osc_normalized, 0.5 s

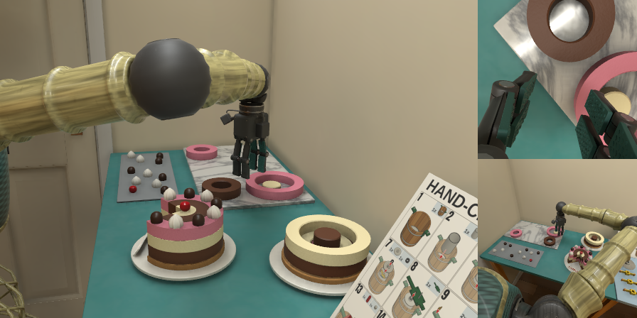R 732 -322 97, -1 0 -100, 96 27 0, 55. Camera 105 -1199 481, 53 79 -32, 83 -55 2

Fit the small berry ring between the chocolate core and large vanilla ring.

[0.094, 0.750, -0.033, 0.000, 0.000, 0.000, 0.01]
